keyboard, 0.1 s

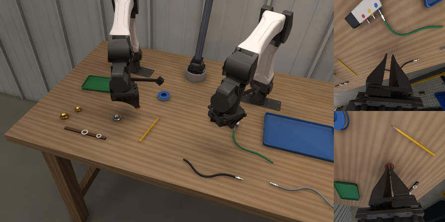R -96 679 780, 1 100 1, 23 1 -97, 4. L 236 639 641, -6 100 0, 51 3 -86, 13. Camera 1541, 2 67 74, 100 -3 0

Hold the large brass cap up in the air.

R> d18 f1 w9 z2 L> a4 f1 w5 e3 x9
